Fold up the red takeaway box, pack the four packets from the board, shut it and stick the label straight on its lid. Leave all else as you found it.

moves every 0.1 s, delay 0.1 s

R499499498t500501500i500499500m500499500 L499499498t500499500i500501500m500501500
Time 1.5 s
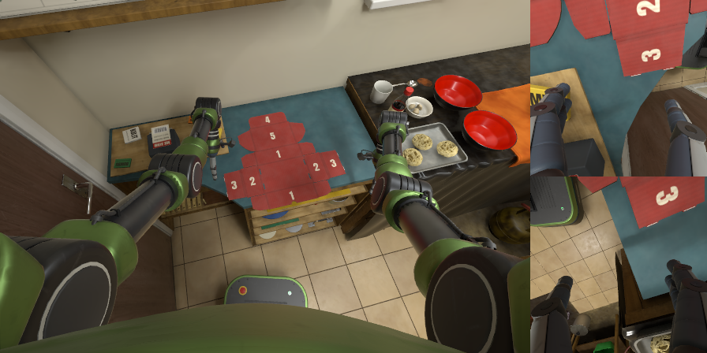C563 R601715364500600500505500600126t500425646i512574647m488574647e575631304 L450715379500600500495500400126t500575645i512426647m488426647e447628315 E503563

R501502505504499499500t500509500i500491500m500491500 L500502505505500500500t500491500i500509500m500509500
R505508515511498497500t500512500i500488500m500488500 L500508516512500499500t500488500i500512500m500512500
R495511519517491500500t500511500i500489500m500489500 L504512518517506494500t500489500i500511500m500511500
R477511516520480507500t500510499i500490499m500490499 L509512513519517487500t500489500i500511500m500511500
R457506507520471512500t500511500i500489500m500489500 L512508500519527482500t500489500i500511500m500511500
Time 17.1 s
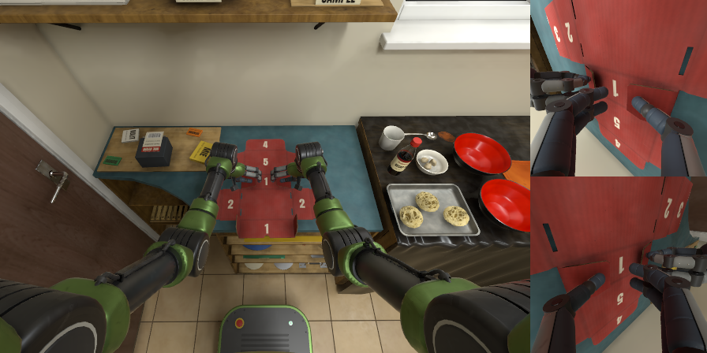C557 R514709384436576513423437488034t500472646i512523647m488523647e549646288 L485709384564576514423563510034t500529647i512478646m488478646e450646288 E500557

R550466470t500504500 L451466469t500496499
R555484462t500504499 L445483462
R559496459 L442495459t500496499
R560505462500500498500t500495500i500507500m500507500 L440504461500500503500t500505499i500492500m500492500
R561511465500501493500t500494500 L440511464500499507500
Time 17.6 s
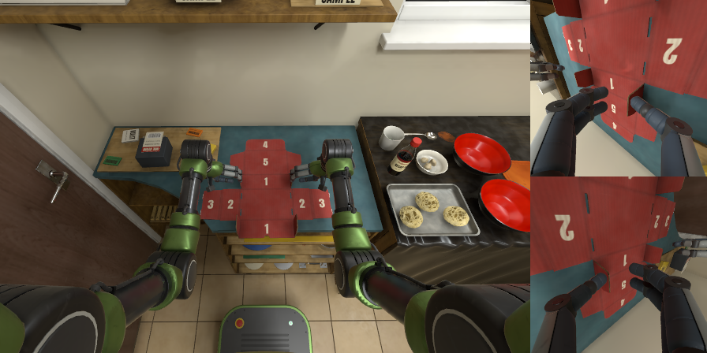C557 R535699373436575513423437488031t500475645i512523647m488523647e556652276 L465699373564576514423563510030t500525646i512477646m488477646e443652275 E500557

R561517470500502488500 L439516468500498512500
R561521472500503486500 L439520471500498514500
R551519478500502487500 L449519477500498513500
R533513486 L467513485
hold
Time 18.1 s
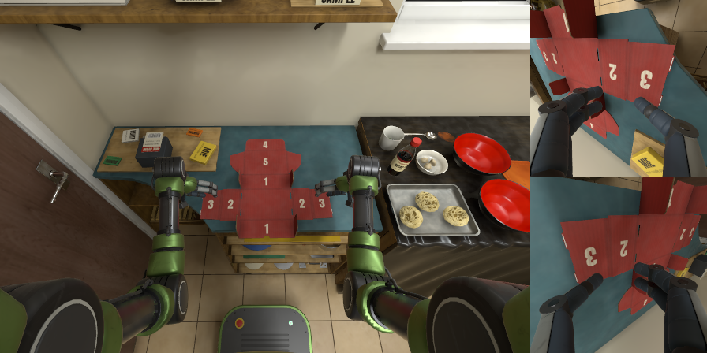C557 R558706362447584515415448490043t500469646i512530647m488530647e558654267 L442706361552584516415551509044t500531645i512470646m488470646e441655265 E500557

hold
R501500499
hold
hold
hold
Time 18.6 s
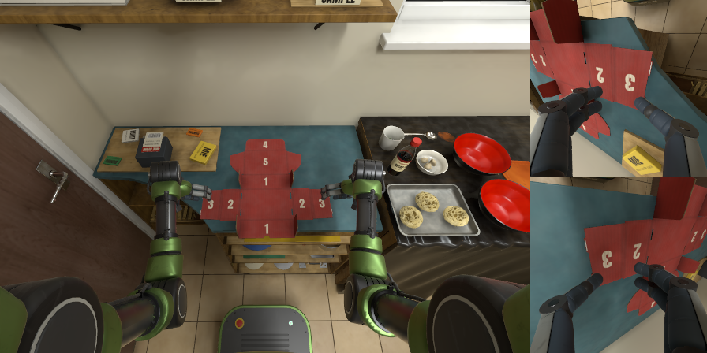C557 R561707361449585515414450490043t500469646i512530647m488530647e558654266 L439707360550585516413549508044t500531645i512470646m488470646e441655264 E500557

R500499498 L500499499
R500499498
hold
hold
R501516501 L500517502
R502531503499500499500 L500532503
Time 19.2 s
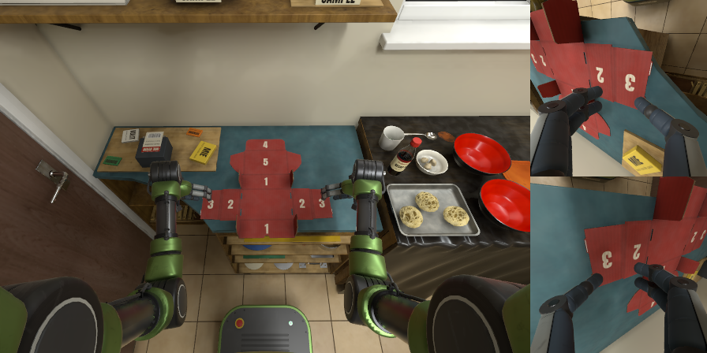C557 R561708361449585515414450490043t500469646i512530647m488530647e558654266 L439707360550585516413549508044t500531645i512470646m488470646e441655265 E500557

R502537504 L501538503
R501529503 L501530502
R498517501 L503518501
R496508499 L504509499
R494503498 L506503498
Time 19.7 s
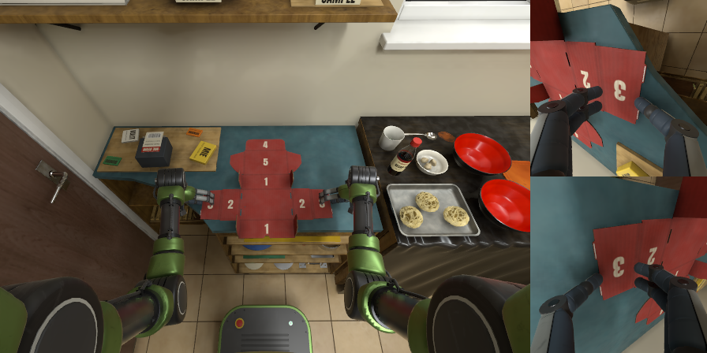C557 R561718362450586514413451491043t500469646i512530647m488530647e558654268 L440719361550585516413549508044t500531645i512470646m488470646e441654266 E500557

R494501498 L506501498
R495499499 L506500498
R496498499 L505498499t500500501
R496494500 L504495499
R497489500500500501500 L504490499
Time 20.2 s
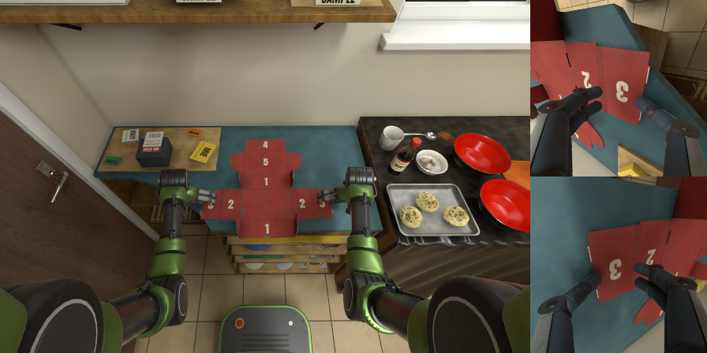C557 R559718363451586514413452491046t500467646i512530647m488530647e558654268 L441718362549586516413549508047t500534646i512470646m488470646e441654266 E500557

R496483500 L504484499t500496500
R494479499t500504500 L506478499
R490476498t500505499 L510475499t500493499
R486475498t500507499 L514474499
R482476498t500508499 L518476500t500491499
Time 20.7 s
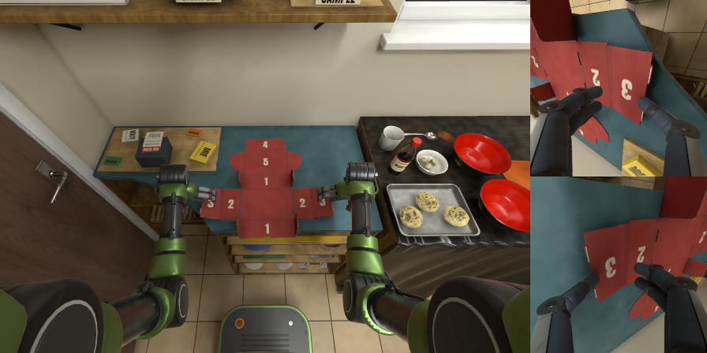C557 R558711362451586514413452491049t500464646i512530647m488530647e557654267 L443711361549586516413548508049t500536646i512470646m488470646e441655265 E500557

R479478499t500510499 L520478500t500490498
R476481499t500511499 L524482500t500489498
R473485499t500512499 L527485500t500488498
R471490499t500511499 L530489499
R469494499t500508499 L531494499499500498500
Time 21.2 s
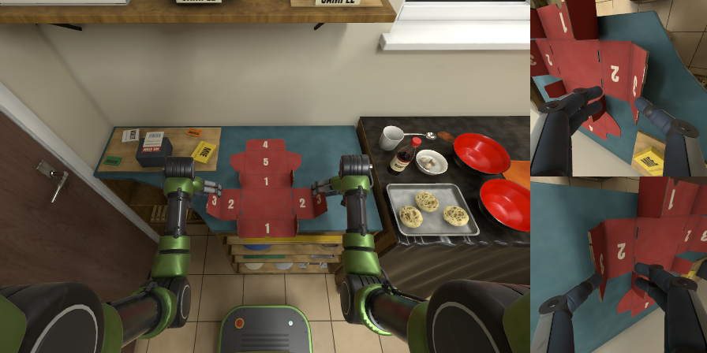C557 R549702363451586515413452491039t500473645i512530647m488530647e556654268 L451702362548586516412548508040t500526644i512470646m488470646e443655266 E500557

R469498498t500503500 L531498499
R471498498t500499500 L529498499t500501501
R479489498t500495501 L521489498t500504502
R489478498t500493501 L513479498t500506502
R496478498 L505478499t500506501
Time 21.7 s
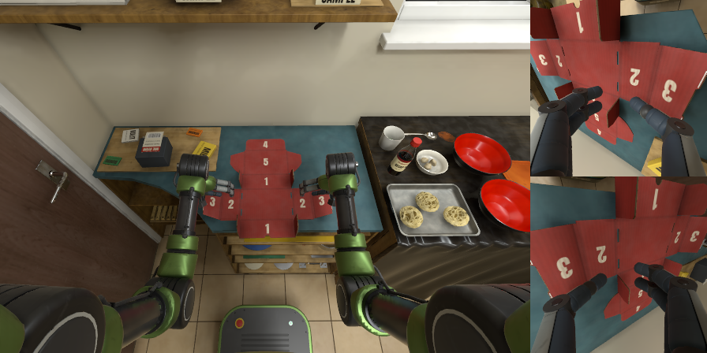C557 R539699362450586514413451491040t500473645i512530647m488530647e554654267 L461699362549586516413549507039t500526645i512470646m488470646e445654266 E500557

Lt500505500
Rt500498500
L500498499
R500499500
hold
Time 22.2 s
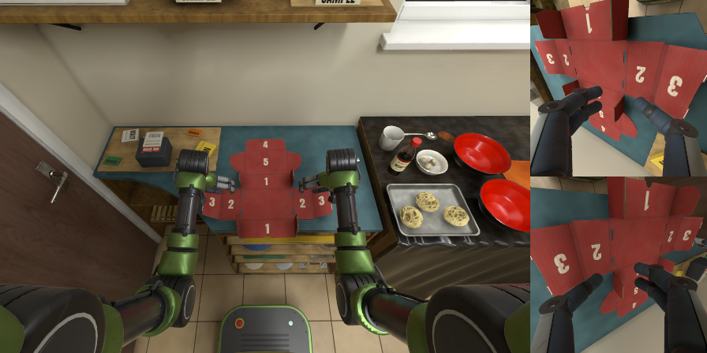C557 R539696362450585514413451491044t500469645i512530647m488530647e554654267 L462696362550585515413549507044t500531645i512470646m488470646e445654266 E500557

hold
hold
L500500500
R500500500
hold
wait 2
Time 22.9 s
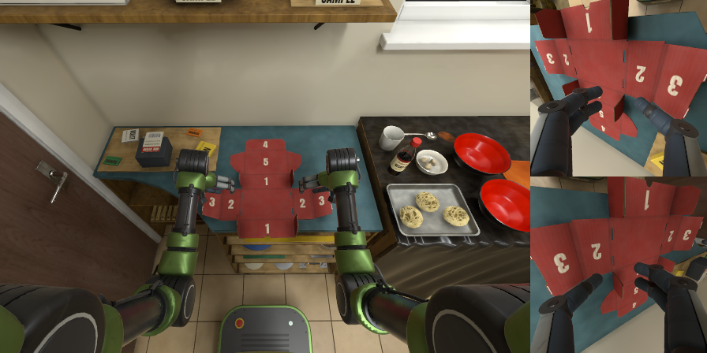C557 R539696363450585514413451491044t500469645i512530647m488530647e554654268 L462696362550585515413549508044t500531645i512470646m488470646e445654267 E500557

hold
R486500503505514510500t500502500i500498500m500498500 L508496516496485497500t500499500
R472502507510527519500t500509498i500492498m500492498 L516493534492469494500t500493499i500505500m500505500
R464501509512538528500t500502500i500498500m500498500 L521490550489456491500t500497500i500503500m500503500
R464498509511542532500t500510497i500492498m500492498 L520488554488451491500t500494499i500505500m500505500
R471494506508543534500t500499501i500501501m500501501 L515487552488450492500t500486496i500511498m500511498
